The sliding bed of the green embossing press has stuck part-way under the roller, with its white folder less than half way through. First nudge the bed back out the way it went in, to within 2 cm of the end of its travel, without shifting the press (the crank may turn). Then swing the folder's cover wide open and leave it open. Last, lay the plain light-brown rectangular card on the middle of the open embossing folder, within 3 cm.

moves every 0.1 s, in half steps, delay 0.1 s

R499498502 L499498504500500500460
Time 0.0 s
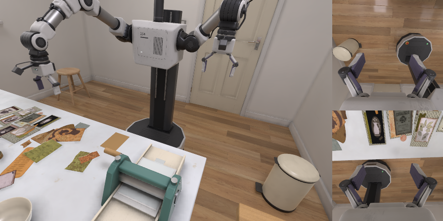C530 R366584428500600500407500538096e391488491 L550545413500600500407500538096e586461477

R499498502 L484510484496506494460
L460530455489514484460
L439544431484522473460
L431548422482524473460
L433548423482524473460
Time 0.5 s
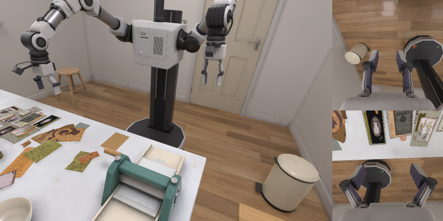C530 R366585428500600500407500538096e391488490 L540552401514599491414517548017e561456466

L437548424479524474482
L437546424479526474500
L433548423479526474500
L433548423479526474500
L433548423479526474500
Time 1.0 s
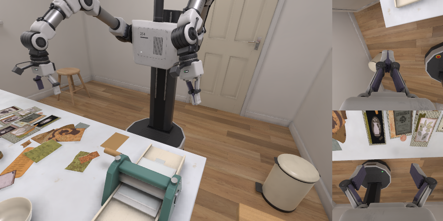C530 R366584428500600500407500538096e391488491 L524565381533590472433544560000e528465453

L433548423481526475500
L433546423481524475500
L434548421479524474500
L434548421479526474500
L437550424481524475500
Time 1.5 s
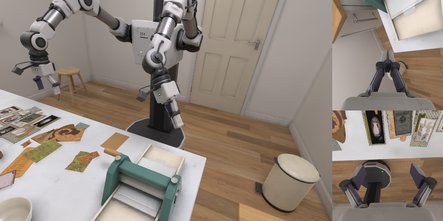C530 R366584428500600500407500538096e391487491 L507577361544575451458565563000e507486445

L444550428484520480500
L452558429488514485500
L463562435492510493500
L478550452
L492524478
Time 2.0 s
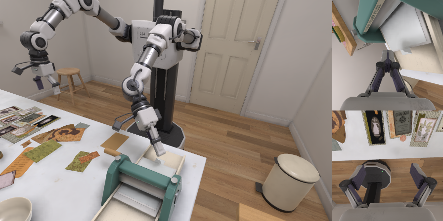C530 R366584428500600500407500538096e391487491 L497592344547566442473574562000e499513438

hold
hold
hold
hold
hold
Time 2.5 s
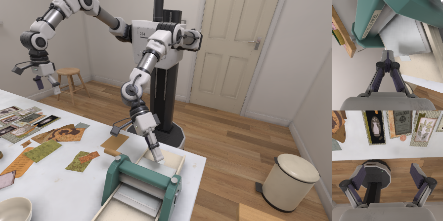C530 R366584428500600500407500538096e391487491 L496592344546566441473574561000e499515438

hold
hold
L501512503
L499528502
L499538502
L499536504
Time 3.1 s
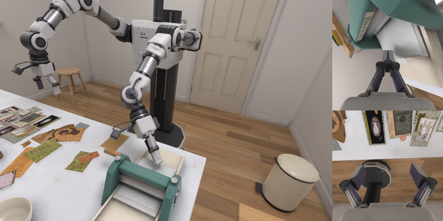C530 R366584428500600500407500538096e391487491 L496597343546566441473574561000e499520437

L501524509
L506514515
L509514524
L513514532
L513514536
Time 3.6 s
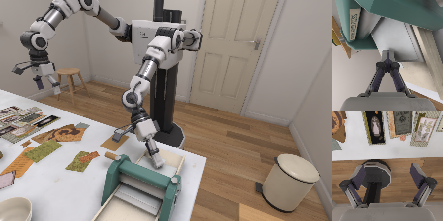C530 R366584428500600500407500538096e391488491 L497599345546565439473575560000e499519437

L515514537
L514514539
L516514539
L516514539
L516514539
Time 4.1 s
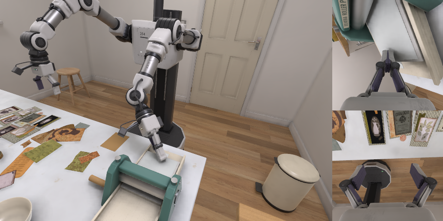C530 R366584428500600500407500538096e391488491 L500599352546564439473576559000e499511439

L516514539
L516514539
L516514539
L516514539
hold
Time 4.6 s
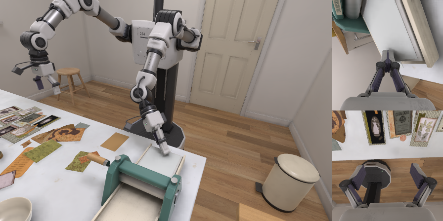C530 R366584428500600500407500538096e391488491 L503599360546564439473576559000e499504441

L509514518
hold
hold
hold
L505498510
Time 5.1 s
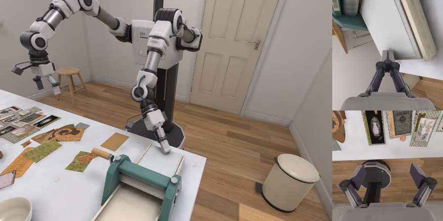C530 R366584428500600500407500538096e391488491 L503599361546565439473576560000e499503441

L504484514
L494486532508494496500
L481488549510490495500
L474498563513488494500
L473504561512488496500
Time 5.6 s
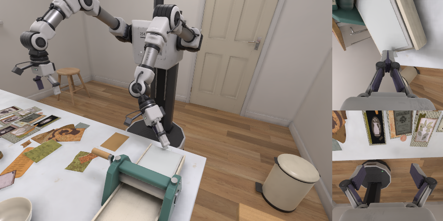C530 R366584428500600500407500538096e391487491 L500597369551567446472572563000e494499445

L480520542
L489536520
L499534502
L510522495
L522508491
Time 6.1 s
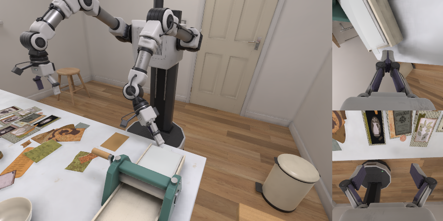C530 R366584428500600500407500538096e391487491 L498604374553568450470571564000e491504445

L531498489
L525484487500500500500
L519470487
L516462491
L522456492
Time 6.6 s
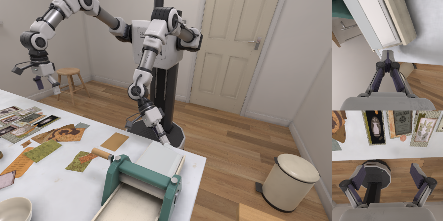C530 R366584428500600500407500538096e391487491 L503599370553568450470570564000e495500443

L527456490
L530456487
L534464486
L539470486
L543478485
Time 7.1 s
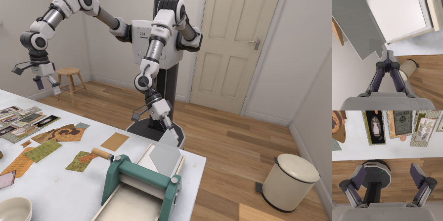C530 R366584428500600500407500538096e391487491 L511590367553569450470570565000e502493443

L546484484
L538492487
L526498492
L513498498
hold
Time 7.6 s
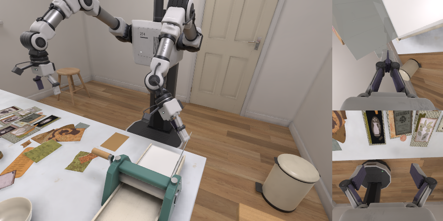C530 R366584428500600500407500538096e391487491 L518588364553569450470570564000e509492441

hold
hold
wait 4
L473496525502490513500
L445494545504482527500
L436492546504476531500
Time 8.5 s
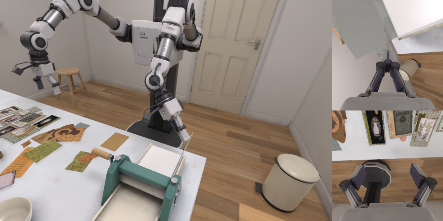C530 R366584428500600500407500538096e391487491 L515588367551572453464568564000e506489443

L449498533506476532500
L459504520508474532500
L464506513510474533500
L466506512510474533500
L466506514510474533500
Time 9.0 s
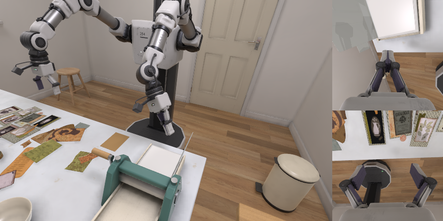C530 R366584428500600500407500538096e391488491 L503589373539586467435551556000e505487445

L466506514511474531500
L466506514511474531500
L466506512508474532500
L466506512508474532500
L466506512508474532500
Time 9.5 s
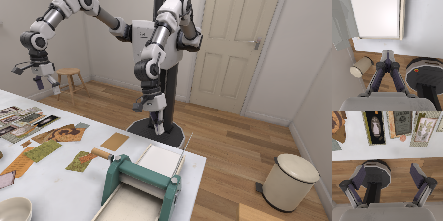C530 R366584428500600500407500538096e391487491 L495591376523595480415529543000e506488444

L466506512508474532500
L466506512506474532500
L466506512506476534500
L466508512504476533500
L466508512504476533500
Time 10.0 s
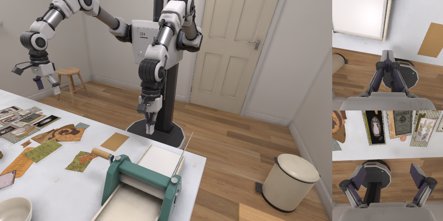C530 R366584428500600500407500538096e391487491 L486593378497599489402499522000e510488442

L466508512503476535500
L466508512501476534500
L469508511501476534500
L469508511499476534500
L467510510499476535500
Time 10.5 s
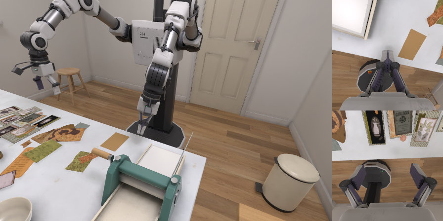C530 R366584428500600500407500538096e391487491 L478595380474596487403474503000e512488441

L467510510497476535500
L469510511497478535500
L471510511495478534500
L471512511495476534500
L471514511493476533500
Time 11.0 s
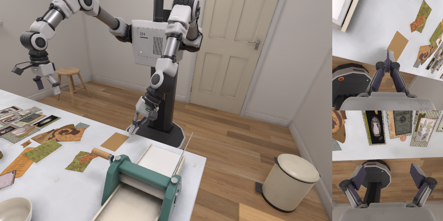C530 R366584428500600500407500538096e391487491 L469598382449583476418445484000e513490440

L472512509493478533500
L470510507493478533500
L470510507493476533500
L472512509493476533500
L472512509492476535500
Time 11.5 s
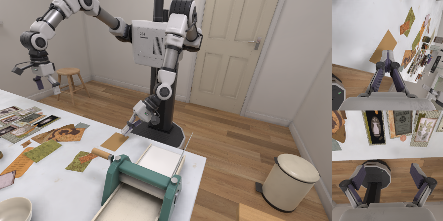C530 R366584428500600500407500538096e391487491 L461601384435564460441424473000e509496439

L474510508493478533500
L484506505495486521500
hold
L499496502
L501498503500500500500
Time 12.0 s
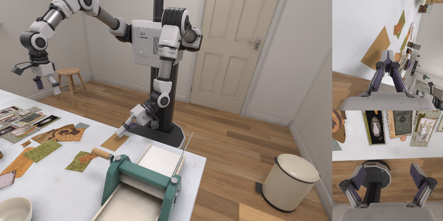C530 R366584428500600500407500538096e391487491 L457603385430550449460413471000e505502438

hold
L491510497
L475530492
L473538493
L485526499
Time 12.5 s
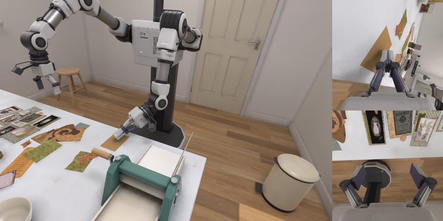C530 R366584428500600500407500538096e391488491 L453608383430550449460413470000e502507438

L502510513
L513506532
L518506546
L521506549
L521506551503502499500
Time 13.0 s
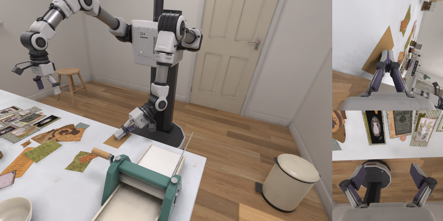C530 R366584428500600500407500538096e391488491 L455609390430549448460413471000e501506439

L521506549
L518506542
L511506525
hold
hold
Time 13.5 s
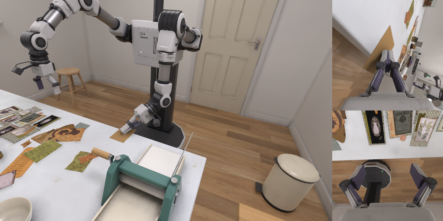C530 R366584428500600500407500538096e391488491 L458609397429549449460413471000e502505439

hold
L503492505
L502480511500500500500
R501498503 L504474537492500510500
L507476566485500520500
L512480584480502527500
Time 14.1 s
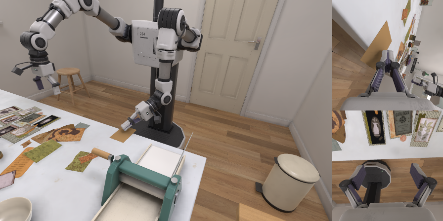C530 R366584428500600500407500538096e391487491 L459605403427543447465410475000e501503440

L512486582480502529529
L510512558478500533500
L506540532476500534500
L502548507476500534500
L500538494476500532500
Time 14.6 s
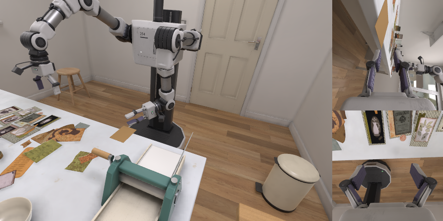C530 R366584428500600500407500538096e391488491 L460610415420512442490401493029e499525437

L492520478484500522500
L488506466
L487498468
L492498480
hold
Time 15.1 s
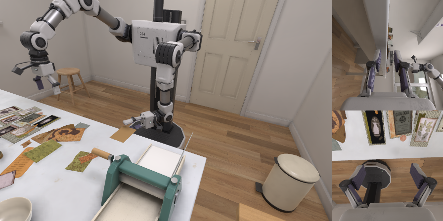C530 R366584428500600500407500538096e391487491 L458613409419500442500400500029e500534437

hold
hold
L499498502500500500471
hold
hold
hold
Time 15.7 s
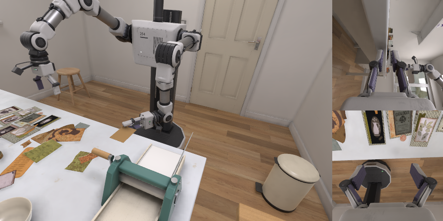C530 R366584428500600500407500538096e391488491 L458613408419500441500400500000e500534437

hold
hold
L501484503
L503460503
L503452503
L501470503
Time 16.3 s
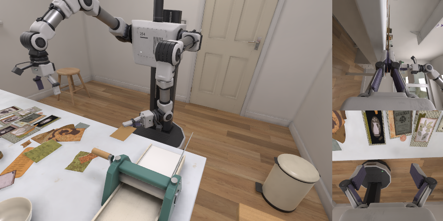C530 R366584428500600500407500538096e391487491 L458608409419501441500400500000e500528436

hold
hold
hold
L529476482507500498500
L556454460515500494500
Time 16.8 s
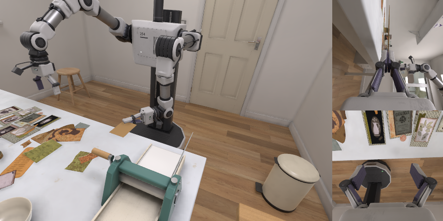C530 R366585428500600500407500538096e391488491 L458606409419501442500400499000e502525436

L574442445520500492500
L574446443522498491500
L572452438522498491500
L567458432522500491500
L567464426523500489500
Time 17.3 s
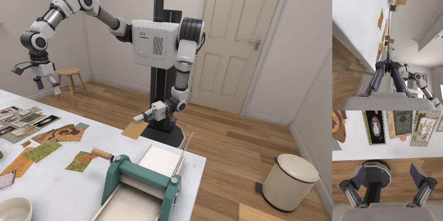C530 R366584428500600500407500538096e391488491 L476593394420516442493402482000e529505432

L566470423525500489500
L565474421525498489500
L563478420525498489500
L558480421523498489500
L549486424521500488500
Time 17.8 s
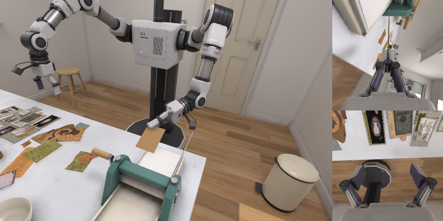C530 R366584428500600500407500538096e391488491 L492587374422534448485409462000e549497434

L526504429515500492500
L503520440508498496500
L489522463503498499500
L489514484
hold
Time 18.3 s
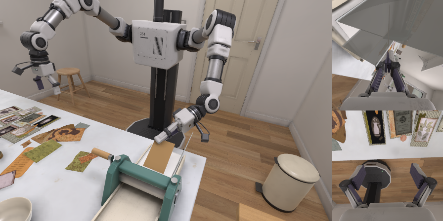C530 R366585428500600500407500538096e391487491 L496590359424543452481414453000e547503432

L497500503
L499498504
hold
hold
hold
hold
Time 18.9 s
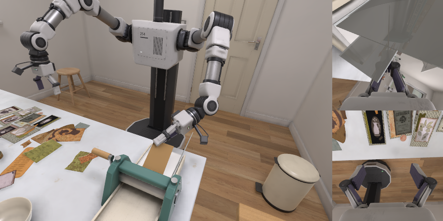C530 R366584428500600500407500538096e391487491 L496590359424543451481413454000e546503432

L499496504
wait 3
L499498504500500500514
hold
hold
L499496502
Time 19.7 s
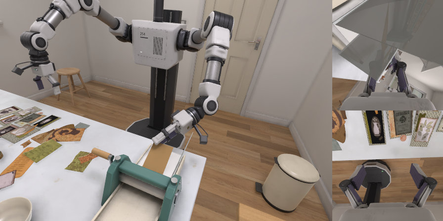C530 R366584428500600500407500538096e391487491 L496590359424543452481414453020e546503432

L502506507
L504522514
L507530523
L509524528
L514512534
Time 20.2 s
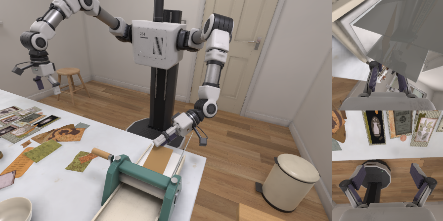C530 R366584428500600500407500538096e391487491 L497595362424543451481414453020e547505432

L516500541
L519480549500500500540
L522456554500500500540
L521436556500500500540
L521430558500502500540
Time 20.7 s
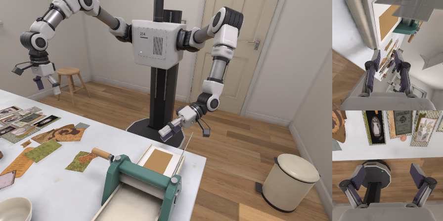C530 R366584428500600500407500538096e391487491 L502589374424542451482413454057e558496436

L521430558500502500538
L521430558
L516444546
L508468526
hold
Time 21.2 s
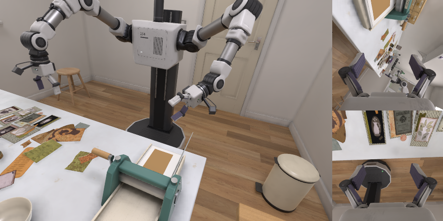C530 R366584428500600500407500538096e391488491 L507575385424542451482413454095e575486447

hold
hold
hold
hold
hold
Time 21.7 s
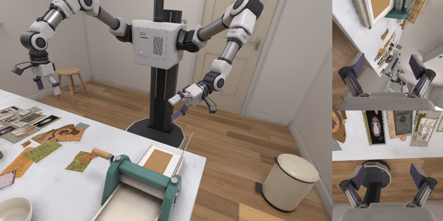C530 R366584428500600500407500538096e391488491 L506575385424542451481413454095e575486447

hold
hold
hold
hold
hold
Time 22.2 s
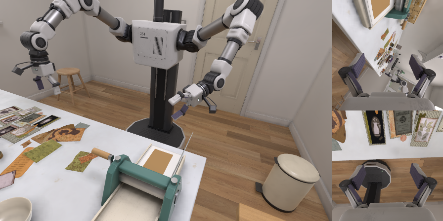C530 R366584428500600500407500538096e391488491 L506575385424542451481413454095e575486447

hold
hold
